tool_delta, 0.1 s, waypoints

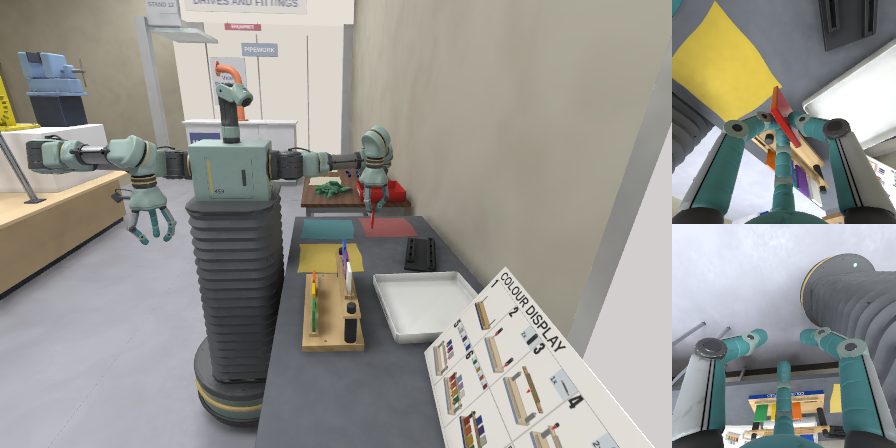R -514 387 862, 1 100 0, 56 0 83, 44, tips 0 -30 146, 26 15 147, -26 15 146. L 134 373 1094, 0 100 0, 100 0 -5, 5, tips 0 14 147, 8 -5 145, -7 -5 145. Base. Camera 617, 1 37 93, 100 -1 0

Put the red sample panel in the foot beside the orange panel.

R501500500500501500501t500500500i500500500m499501500 L448434493500500500495t500484491i497510496m503511495 B500500500
